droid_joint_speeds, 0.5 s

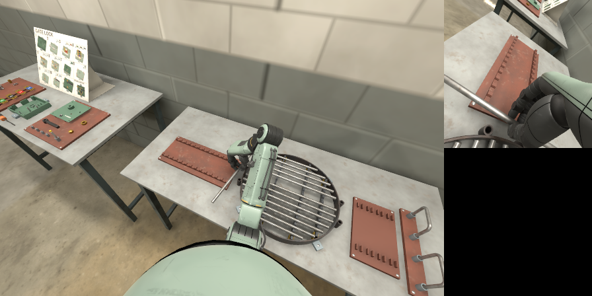R joints 22 25 101 30 -110 -57, 602 -109 82, -5 -11 -99, 65 75 -11, 6, tips 19 42 148, 31 66 149, 8 67 149, -13 49 71. Torso joints 616. Head -3 49. Camera 109 -5 774, 66 -4 -75, -6 -100 0

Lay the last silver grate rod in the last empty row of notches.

[0.23, -0.17, 0.27, -0.08, 0.20, 0.40, 1.00, 0.000, 0.000, 0.000, 0.000, 0.000, 0.000, 0.000, 0.000, 0.000, 0.000, 0.005, -0.007, 0.000, 0.00, 0.00]
